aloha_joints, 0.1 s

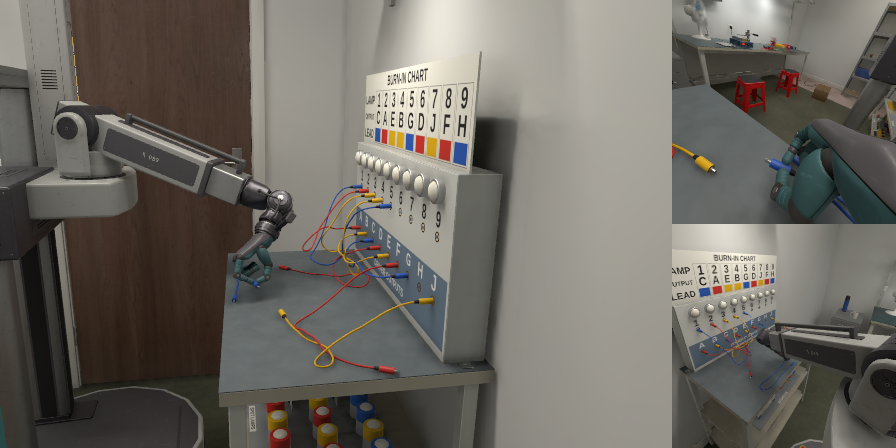R joints 22 70 69 -40 -90 159, 446 -318 36, 11 -42 -90, -97 -26 0, 0, tips 18 37 104, 20 56 103, 7 32 70, -8 29 64, -17 31 57. Torso joints 700. Base. Camera 330 -1456 469, 26 94 -23, 96 -26 2
[0.382, 1.217, 0.069, -0.693, -1.577, 2.780, 0.00, 0.018, 0.037, 0.104, 0.020, 0.056, 0.103, 0.007, 0.032, 0.070, -0.008, 0.029, 0.064, -0.017, 0.031, 0.057, 0.700, 0.000, 0.000, 0.000]

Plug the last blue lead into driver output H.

[0.401, 1.244, 0.076, -0.768, -1.475, 2.651, 0.00, 0.019, 0.048, 0.098, 0.022, 0.046, 0.097, 0.007, 0.032, 0.071, -0.008, 0.029, 0.063, -0.016, 0.031, 0.057, 0.700, 0.000, 0.000, 0.000]
